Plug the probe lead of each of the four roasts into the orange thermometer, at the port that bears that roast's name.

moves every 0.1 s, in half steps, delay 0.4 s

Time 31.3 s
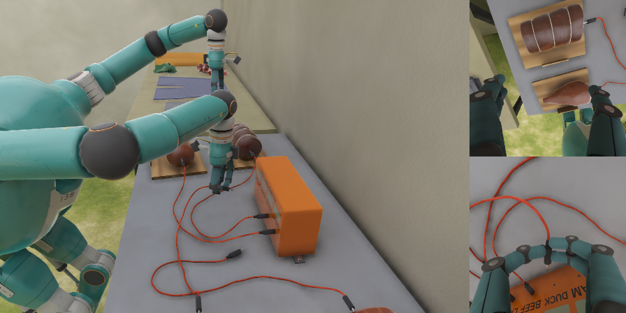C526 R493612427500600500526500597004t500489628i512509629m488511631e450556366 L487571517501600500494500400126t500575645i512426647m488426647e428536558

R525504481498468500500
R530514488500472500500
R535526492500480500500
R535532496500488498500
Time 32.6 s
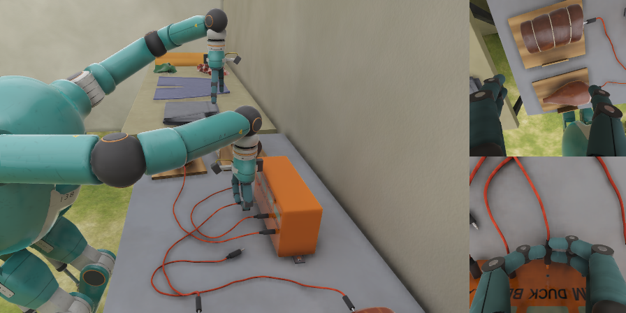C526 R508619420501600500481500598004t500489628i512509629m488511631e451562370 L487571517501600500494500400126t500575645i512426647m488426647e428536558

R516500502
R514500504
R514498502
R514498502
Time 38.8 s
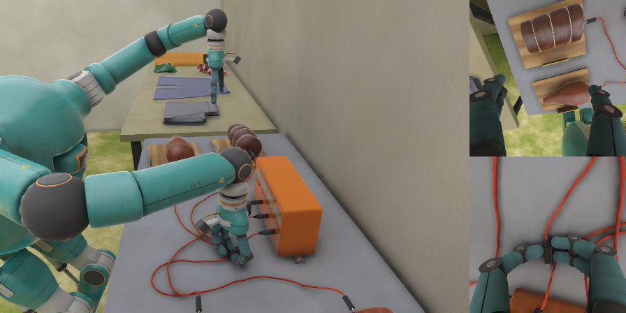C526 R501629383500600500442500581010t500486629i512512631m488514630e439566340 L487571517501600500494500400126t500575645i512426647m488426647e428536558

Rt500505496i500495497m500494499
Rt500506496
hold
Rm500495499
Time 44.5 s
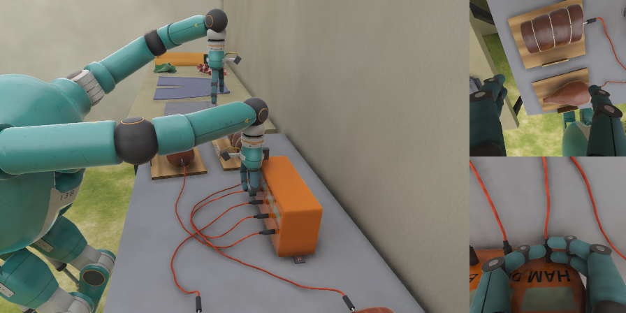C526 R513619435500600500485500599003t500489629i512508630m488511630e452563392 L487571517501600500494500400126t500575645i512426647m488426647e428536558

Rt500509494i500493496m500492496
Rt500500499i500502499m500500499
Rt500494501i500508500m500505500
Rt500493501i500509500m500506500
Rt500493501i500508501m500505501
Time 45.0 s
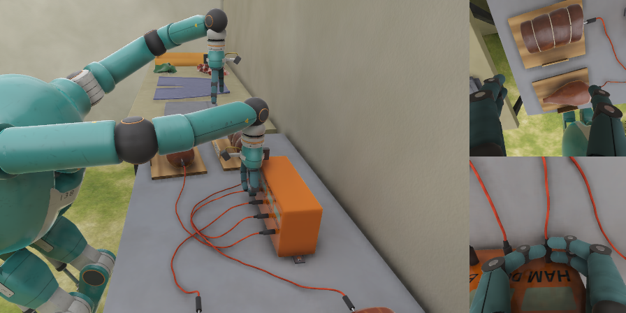C526 R513619435500600500485500599003t500489629i512508630m488511630e452563393 L487571517501600500494500400126t500575645i512426647m488426647e428536558

Rt500497500i500503501m500504501
Ri500501500
R500498500m500502500
R494480499t500501500
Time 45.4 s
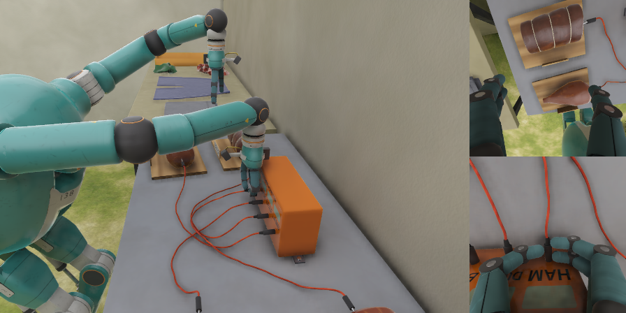C526 R514619435500600500485500599012t500485630i512514630m488514630e452563393 L487571517501600500494500400126t500575645i512426647m488426647e428536558

R488460496t500496500i500504500m500505500
R483450492502500498500t500488501i500512500m500512500e499466462
R480448483502500496500t500487500i500513500m500512500
R476438465501500490500
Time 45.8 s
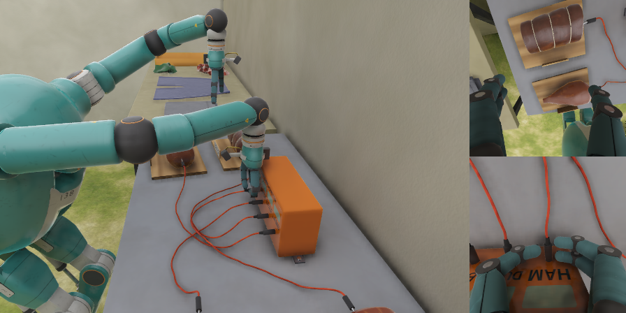C526 R513618435500600500485500599019t500482630i512517631m488518631e452563393 L487571517501600500494500400126t500575645i512426647m488426647e428536558

R472430450502500484500m500504500
R469430440502500482500
R470428438503500480500
R469430440503498480500
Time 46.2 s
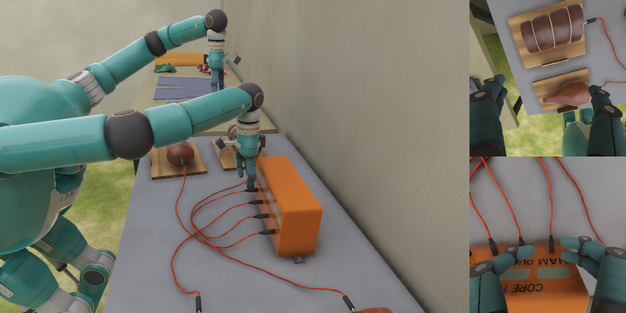C526 R510607433503600501485500599039t500471630i512527631m488528631e452557385 L487571517501600499494500400126t500575645i512426647m488426647e428536558

R471434444504498482500e462462422
R478450455504500488500e467470443
R484464470501500492500e477484463
R492484485
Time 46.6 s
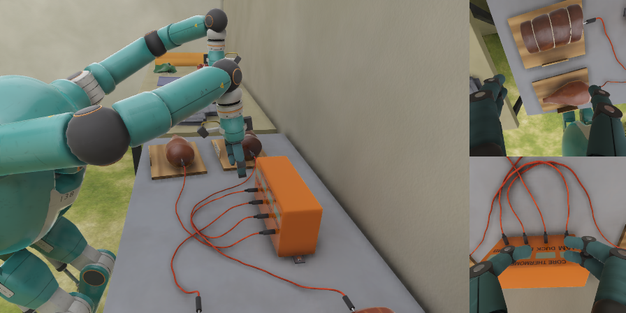C526 R504591420518598503485500599045t500469629i512530631m488531631e447548364 L487571517501600500494500400126t500575645i512426647m488426647e428536558

R499494496500500498500
R500500500500500500500
hold
hold
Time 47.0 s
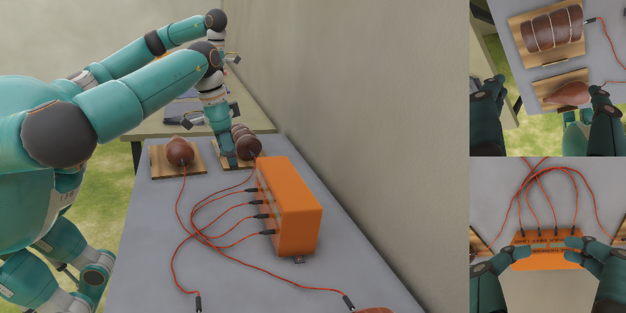C526 R499581411527596504484500599045t500469630i512530631m488531631e440543350 L487571517501600500494500400126t500575645i512426647m488426647e428536558

hold
hold
hold
hold
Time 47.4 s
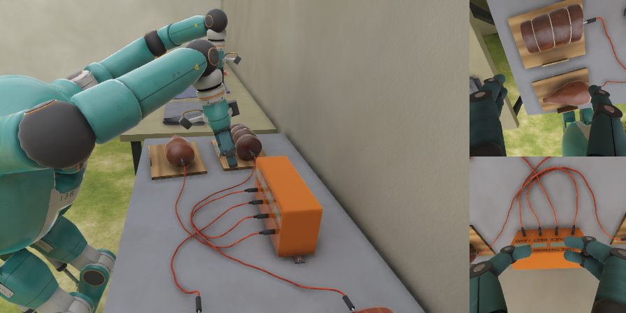C526 R499581411527596504484500599045t500469630i512530631m488531631e440542350 L487571517501600500494500400126t500575645i512426647m488426647e428536558

hold
hold
hold
hold
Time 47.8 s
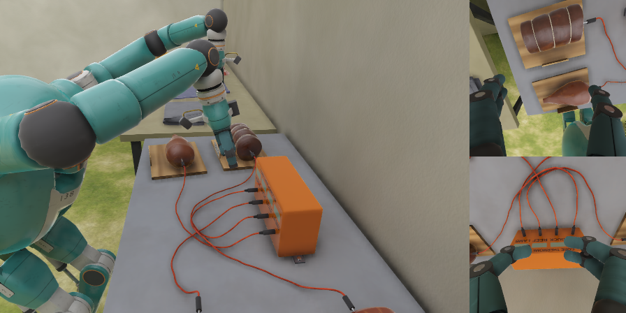C526 R499581411527596504484500599045t500469630i512530631m488531631e440542350 L487571517501600500494500400126t500575645i512426647m488426647e428536558

hold
hold
hold
hold
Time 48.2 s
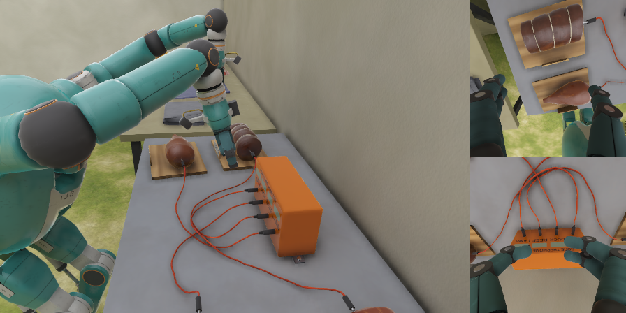C526 R499581411527596504484500599045t500469630i512530631m488531631e440542350 L487571517501600500494500400126t500575645i512426647m488426647e428536558

done
